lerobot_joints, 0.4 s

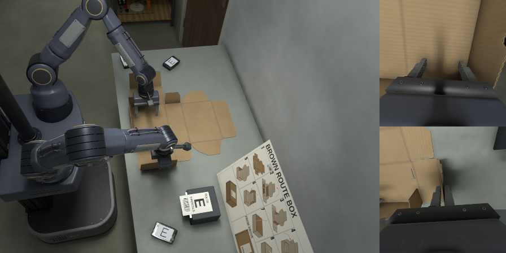R joints 6 33 9 100 -26 50 20, 475 -203 76, 0 9 -100, -2 -100 -9, 9. L joints 2 46 17 103 -34 40 -52, 455 80 16, -1 -18 -98, -100 2 0, 79. Torso joints 479. Base. Camera 341 -722 1177, 21 51 -84, 97 -22 12
{"right_j1.pos": 6.1, "right_j2.pos": 33.3, "right_j3.pos": 9.1, "right_j4.pos": 99.8, "right_j5.pos": -26.5, "right_j6.pos": 50.4, "right_j7.pos": 20.2, "right_grip.pos": 8, "left_j1.pos": 1.5, "left_j2.pos": 45.7, "left_j3.pos": 16.8, "left_j4.pos": 103.3, "left_j5.pos": -34.4, "left_j6.pos": 39.7, "left_j7.pos": -52.0, "left_grip.pos": 72, "t1.pos": 478.8, "forward.pos": 0.0, "left.pos": 0.0, "turn_left.pos": 0.0}

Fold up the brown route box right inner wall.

{"right_j1.pos": 6.1, "right_j2.pos": 33.4, "right_j3.pos": 9.2, "right_j4.pos": 99.5, "right_j5.pos": -26.3, "right_j6.pos": 50.9, "right_j7.pos": 20.0, "right_grip.pos": 0, "left_j1.pos": 2.0, "left_j2.pos": 47.1, "left_j3.pos": 16.8, "left_j4.pos": 102.7, "left_j5.pos": -34.2, "left_j6.pos": 39.8, "left_j7.pos": -52.6, "left_grip.pos": 73, "t1.pos": 478.0, "forward.pos": 0.0, "left.pos": 0.0, "turn_left.pos": 0.0}
